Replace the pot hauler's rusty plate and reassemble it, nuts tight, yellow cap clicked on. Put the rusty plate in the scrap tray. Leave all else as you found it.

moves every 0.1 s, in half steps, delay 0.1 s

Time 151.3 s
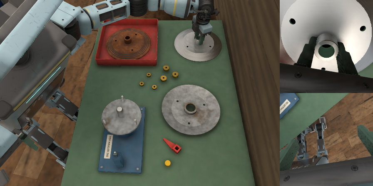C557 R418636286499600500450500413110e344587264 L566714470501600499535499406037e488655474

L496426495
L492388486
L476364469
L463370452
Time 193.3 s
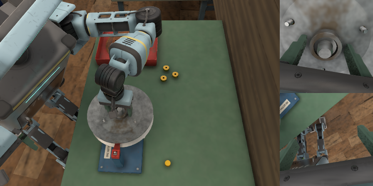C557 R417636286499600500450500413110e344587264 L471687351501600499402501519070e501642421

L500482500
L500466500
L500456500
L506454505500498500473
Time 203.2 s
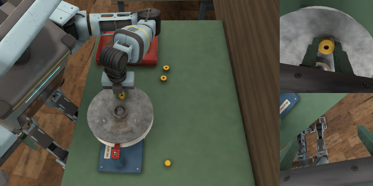C557 R417635286499600500451500413110e344587264 L473685368500600500600500492027e501653435

hold
L500502500500498500510
hold
hold
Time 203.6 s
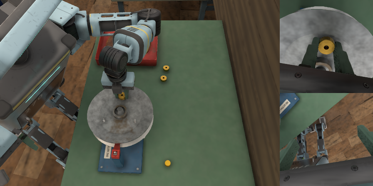C557 R417635286499600500450500413110e344587264 L473685368500600500600500492037e501653435

hold
L500500500500492500500e501486504
L500500500500454500500e501466510
L500498500500412500500
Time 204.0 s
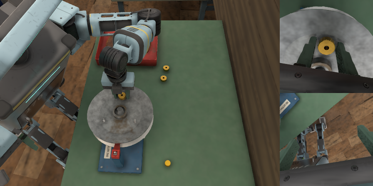C557 R418636286499600500450500413110e344587264 L473685368500600500600500499037e501650436

L500498500500392500500e500482506
L500502500501388502500
L500500500498386501500
L500500500500386500500e500486506
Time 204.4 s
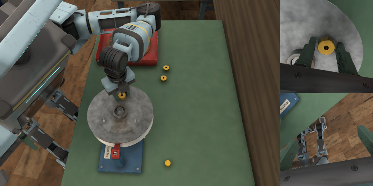C557 R418635286499600500451500413110e344587264 L473685368500600500571500571037e501647437

L500500500500386500500
L500500500501388502500
L500500500501388502500e500488506
L500500500500386500500
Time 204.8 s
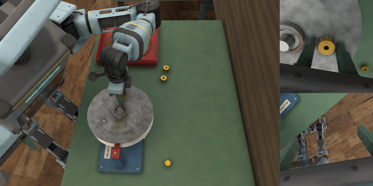C557 R417635286499600500450500413110e344587264 L473685368499600500494500600037e501644438

L500500500500386500500
L500500500500388500500
L500500500500388500500e499486502
L500500500500388500500
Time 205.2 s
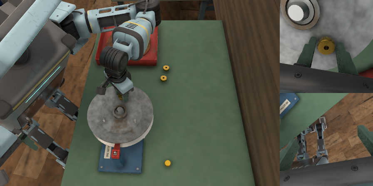C557 R418635286499600500450500413110e344587264 L473685368500600499421500561037e501642439

L500500500500388500500
L500500500500388500500e498486501
L500500500501386502500
L500498500501386502500
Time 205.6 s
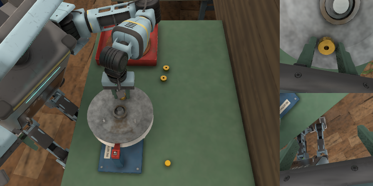C557 R418636286499600500450500413110e344587264 L473685368500600499402500482037e500640439

L500500500500388500500e495484504
L500500500500388500500
L500500500500388500500
L500502500500388500500e498488499
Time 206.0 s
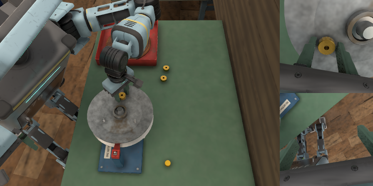C557 R417635286499600500451500413110e344587264 L473685368500600499449499414037e500637440

L500500500500386500500
L500498500500386500500e496480499
L501500502502388501500
L500500500501396502463
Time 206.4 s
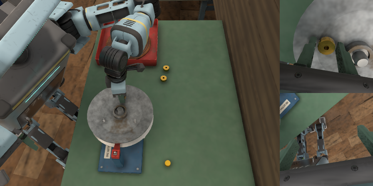C557 R418636286499600500450500413110e344587264 L473685368500600499530499405037e499633440

L500500500500434500500
L500500500500476500500
hold
L500500500500508500500
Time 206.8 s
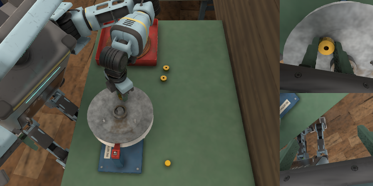C557 R418635286499600500450500413110e344587264 L473685368500600499565499424027e499633440

L500500500500548500500
L500500500500590500500e501508498
L500500500500608500500
L500500500500612500500
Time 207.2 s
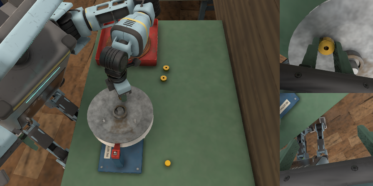C557 R418635286499600500451500413110e344587264 L473685368500600499526499403027e500635440

L500500500500612500500e502510501
L498500501500612500500
L498498501499614498500
L498498501498614501500
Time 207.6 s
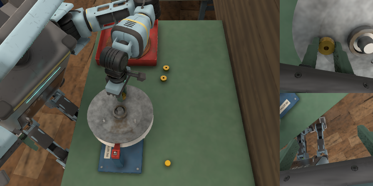C557 R418636286499600500450500413110e344588264 L473685368500600500445500416027e500638439

L498498501498614501500e501508504
L500498500498612501500
L501498502498612501500
L501498502498614501500
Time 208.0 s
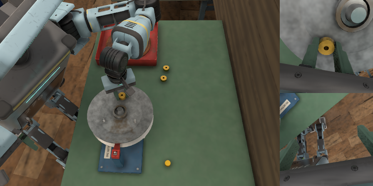C557 R417635286499600500450500413110e344587264 L473685367500600500400500496027e501640439

L501498502498614501500
L501498502498612501500e500508500
L501498502498612501500
L500498500498612501500
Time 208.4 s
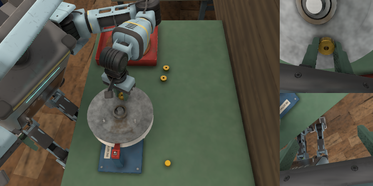C557 R417636286499600500450500413110e344588264 L473685368500600500424500565027e501643438

L500498500498614501500e499506498
L500498500498614501500
L500498500498612501500
L500498500498612501500
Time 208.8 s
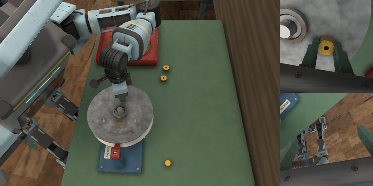C557 R418635286499600500451500413110e344587264 L473685368500600500498500600027e501645438

L500496500498614501500
L500496500498614501500e500508500
L500496500498612501500
L500496500498612501500
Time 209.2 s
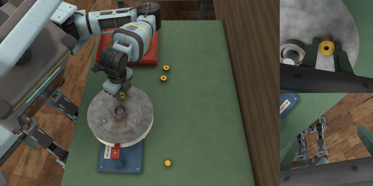C557 R418636286499600500450500413110e344587264 L473685368500600500574500568027e501648437

L500496500498614501500e500508500
L499496498500606500500
L499496498500566500500
L499496498498524501500
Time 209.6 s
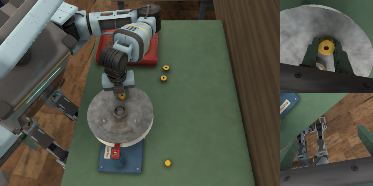C557 R418635286499600500451500413110e344588264 L473685368500600500600500494027e501650436

hold
hold
L499496498498500501510
hold
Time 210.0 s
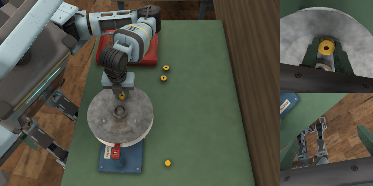C557 R418635286499600500451500413110e344588264 L473685368500600500600500492027e501650436

hold
hold
L501502502500492500500
L501502502501452502500e499492502
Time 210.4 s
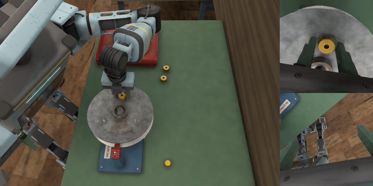C557 R418635286499600500450500413110e344588264 L473685368500600499600500492037e501650437

L500500500501410502500
L500498500502392499500
L498500501502388499500e501488502
L500500500500386500500
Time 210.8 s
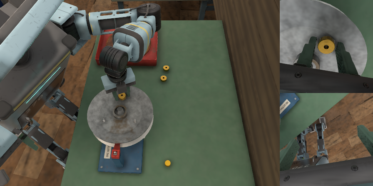C557 R417635286499600500451500413110e344587264 L473685368500600500584500554037e501647437

L500500500498386501500
L500502500501388502500e500486506
L501500502501388502500
L500500500500388500500
